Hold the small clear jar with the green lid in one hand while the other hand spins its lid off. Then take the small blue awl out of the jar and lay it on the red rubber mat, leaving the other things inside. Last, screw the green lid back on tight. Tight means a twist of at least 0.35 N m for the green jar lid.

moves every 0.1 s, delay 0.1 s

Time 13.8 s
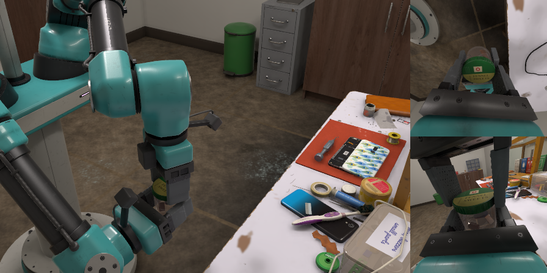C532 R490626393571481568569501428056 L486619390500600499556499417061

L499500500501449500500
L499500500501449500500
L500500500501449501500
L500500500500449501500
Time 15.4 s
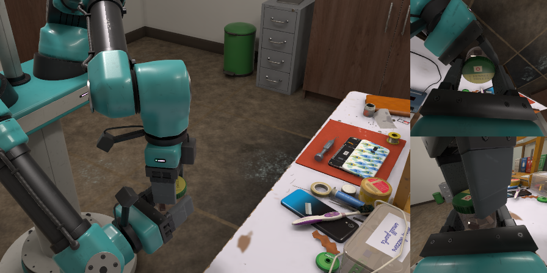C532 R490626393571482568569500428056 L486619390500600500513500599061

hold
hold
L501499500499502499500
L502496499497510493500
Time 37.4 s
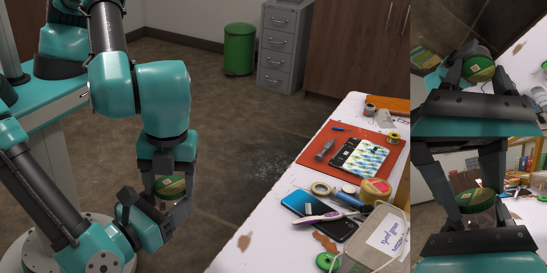C532 R490626393572483568569501427056 L486619390501600500598500480061

L501501500500550501500
L501501500500550501500
L501501501500551501500
L501501501500551501500
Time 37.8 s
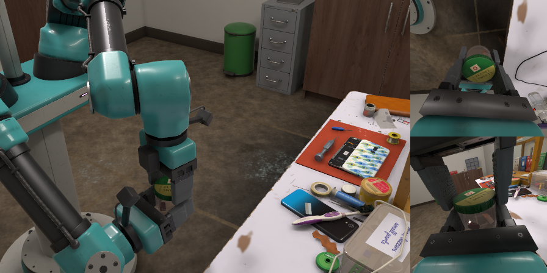C532 R490626393572483568569502427056 L486619389501600500557500418061

L501501500500551501500
L501502500501549500500
L501501500501544500500
L502501500501537500500
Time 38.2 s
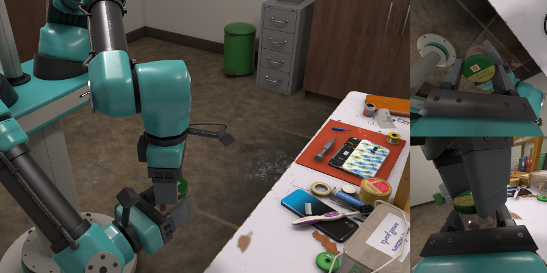C532 R490626393572482567569502427056 L486619390500600499485499401061

L502501499500529500500
L501501499500521500500
L501501499500513500500
hold
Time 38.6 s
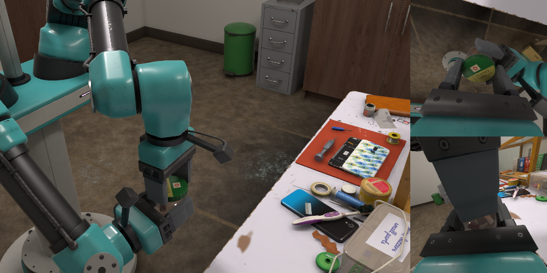C532 R490626393573482566568501426056 L486619390499600500445499416061

hold
L500500500500500500500
hold
hold
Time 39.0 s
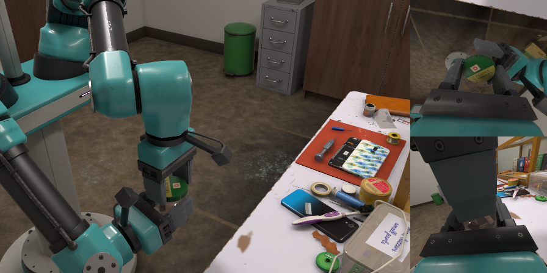C532 R490626393573482567568501426056 L486619390499600500443499418061

hold
L500500500500500500500
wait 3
L500500500500500500500
hold
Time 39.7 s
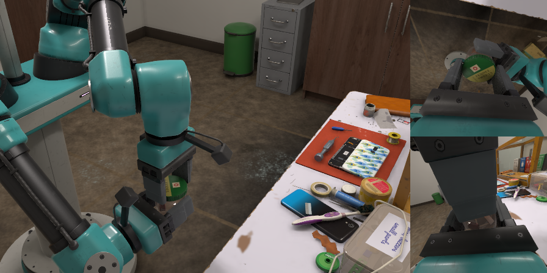C532 R490626393572482567568501427056 L486619390499600499444499417061

hold
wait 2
L500500500500501500513
hold
hold
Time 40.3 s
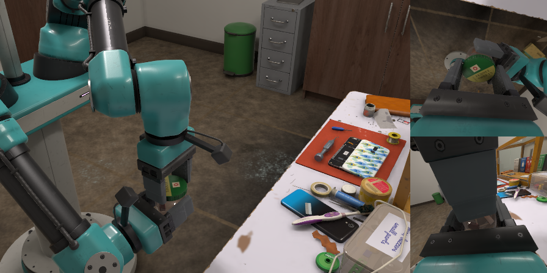C532 R490626393572482567568501427056 L486619390499600499444499417061

hold
L502499499498502496500
L504497497492504488500
L504495497488504484500
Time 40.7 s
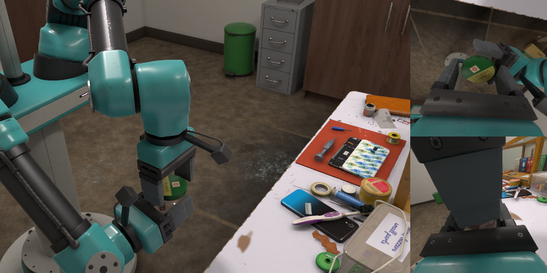C532 R490626393571482568569500428056 L486619390502600498442500418074

L504494498487502483500
L504495498487502483500
L502495498487502484500
L501498498488502487500
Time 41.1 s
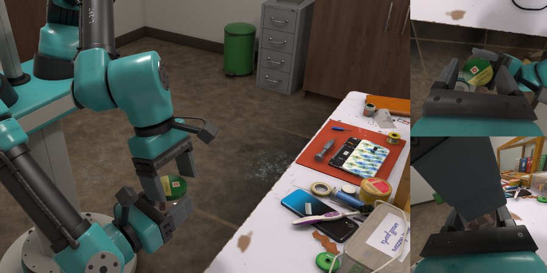C532 R490626393571482568569500428056 L488617389526594480439500421074

L501500499489502488500
L502501499491501489500
L502501499491501489500
L501501498490502489500
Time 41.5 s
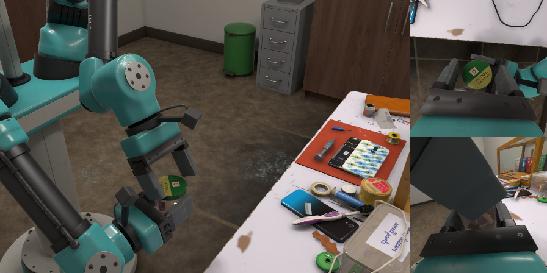C532 R490626393571482568569500428056 L489616388543583465437500422074

L502501499490502488500
L502502499490501489460
L501502499493501493460
L500500499498501497460
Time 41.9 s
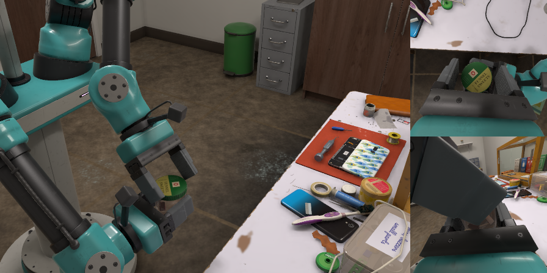C532 R490626393571482568569500428056 L489616387555569453435500424073

L501499500500500500460
L501500500500500500490
L501500500500500500490
L500500500500500500490
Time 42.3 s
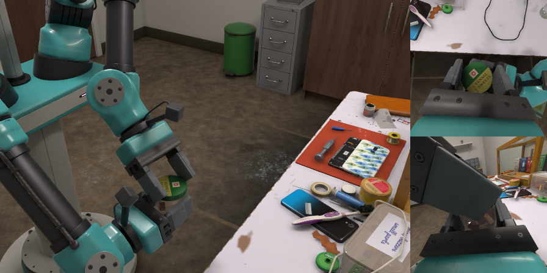C532 R490626393571482568569500428056 L489617387557567452435500424060

hold
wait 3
R500500500500500500520
hold
hold
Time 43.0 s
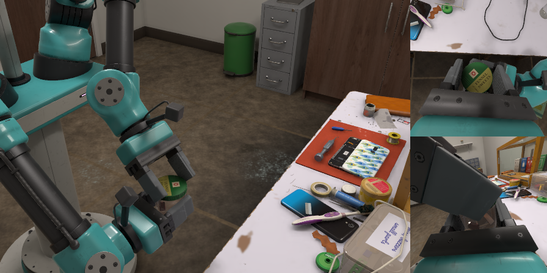C532 R490626393571482568569500428056 L489617387557567452435500424060

hold
hold
hold
R495501495
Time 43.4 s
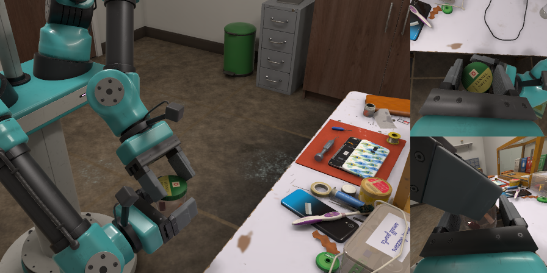C532 R490626393571482568569500428076 L489617387557567452435500424060

R486503487
R477502479498502503500
R471497474494504507503
R468489474490506513505 L507500499
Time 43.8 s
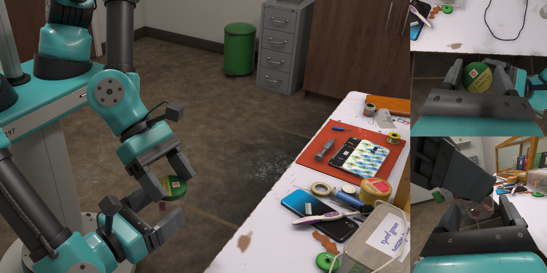C532 R482627387573486567567501426076 L489617387556567452435500424060

R470481478486509519500 L519501498500499500500
R473476482483510523503 L533503498500498500500
R473475482482511524500 L543504498500497500500
R476477484484510521500 L549505497500496500500
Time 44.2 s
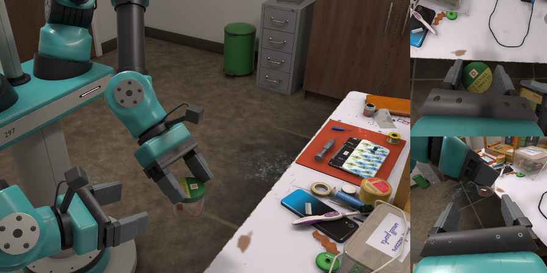C532 R470619377580522555556502417084 L500617387557567453437500423060

R482482488488507516500 L552504497499496500500
R489490492493504510500 L552505497500497500500
R496495496497502505500 L553504497500497499500
L552505496500496499500
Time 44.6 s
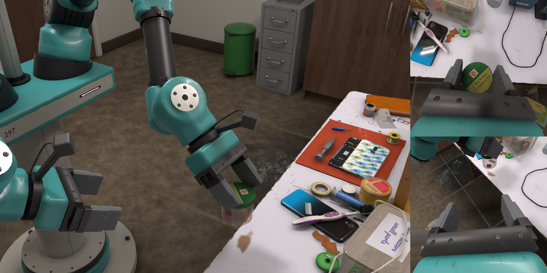C532 R462612372578546542548500412084 L523619385559568456441500420060

R501500501 L553505497500496499500
L549509496499497500500
L544515496499497500500
L535522495500498499500
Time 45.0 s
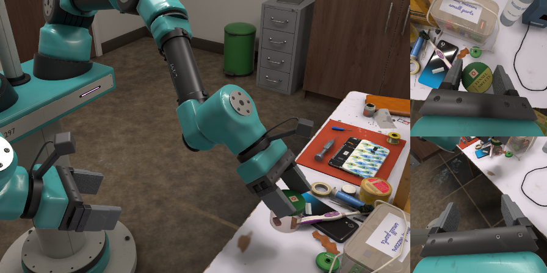C532 R463612372578547542548500412084 L545623384561567459445499417060

L522528495
L510529496
L504523497
L501516498
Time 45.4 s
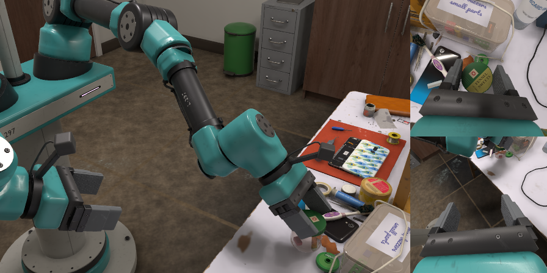C532 R463612372578547542548500412084 L553634382562567460446500416060

L500506499
L500502500
hold
hold
L500500500
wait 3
L500500500500500500518
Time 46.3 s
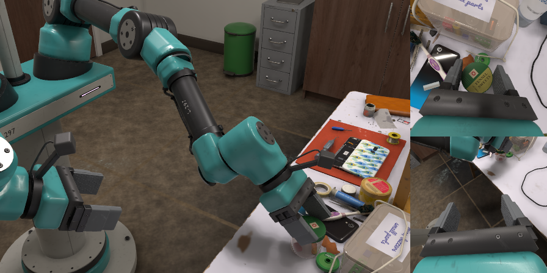C532 R463612372578547542548500412084 L553636382562567460446500416060

hold
hold
hold
L499498500
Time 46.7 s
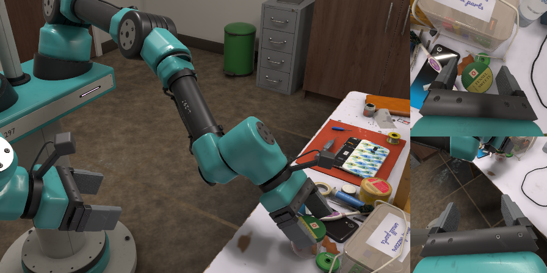C532 R463612372578547542548500412084 L553637382562567460446500416078

L494489503
L487478508500499500500
L481470516500498500500
L477468523500496500503
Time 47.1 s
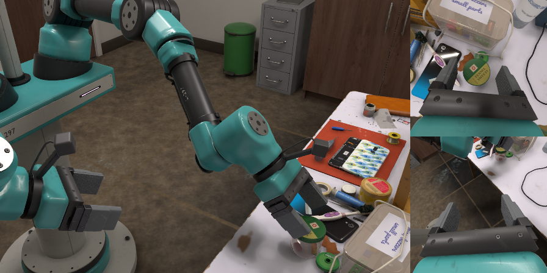C532 R463612372578547542548500412084 L550630384563567460447500415078

L476468530500493501500
L475472534500490501505
L476474537500489500500
L477477535501489501500
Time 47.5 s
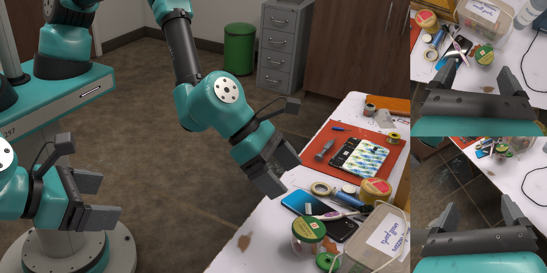C532 R463612372578547542548500412084 L539617398568566468457500410084

L481481529501491501500
L486487520501494500500
L494494511
L498498504
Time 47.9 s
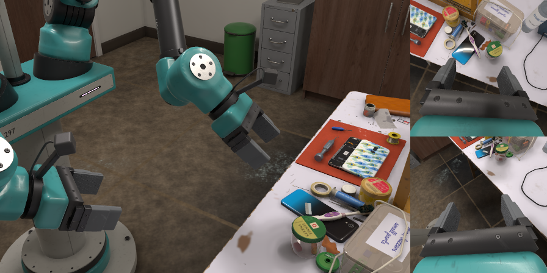C532 R463612372578547542548500412084 L532610408571566476467500405084

L500500501500499501500
hold
L500500500
hold
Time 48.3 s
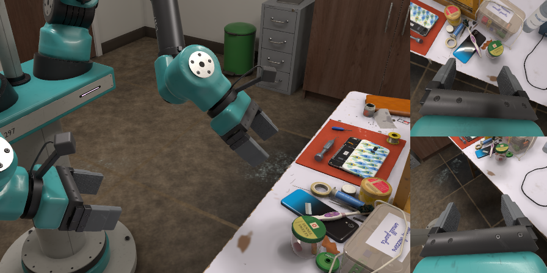C532 R463612372578547542548500412084 L532609409570567476468500405084

hold
hold
hold
hold
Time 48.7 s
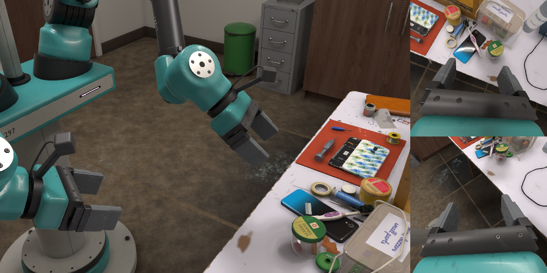C532 R463612372578547542548500412084 L532609409570567476468500405084

hold
hold
hold
hold
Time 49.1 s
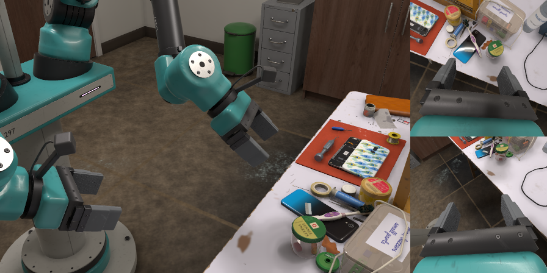C532 R463612372578547542548500412084 L532609409570567476468500405084

done
